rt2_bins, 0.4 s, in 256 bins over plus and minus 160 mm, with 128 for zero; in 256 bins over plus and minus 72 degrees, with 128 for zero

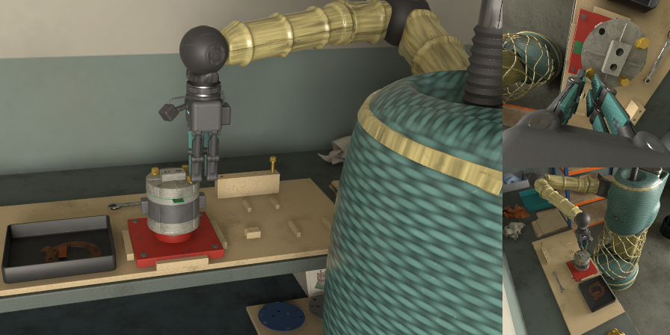R 589 -37 182, 0 1 -100, 87 -48 0, 13. Base. Camera -247 658 642, 66 -65 -38, -69 -72 3

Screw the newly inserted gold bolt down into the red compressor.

0 121 136 128 128 128 62 239 128 128 128
